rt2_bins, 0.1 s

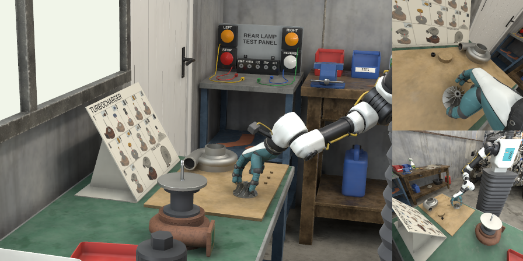R 313 -504 44, 31 2 -95, 4 -100 0, 68, tips 15 5 125, 23 88 126, 6 88 125, -10 40 66, -22 39 59. Base. Camera 1161 1075 655, -39 -89 -25, -92 40 2

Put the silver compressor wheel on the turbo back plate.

0 128 128 128 128 128 128 76 128 128 128 128 128 128 128 128 128 128 128 128 128 128 128 128 128 128
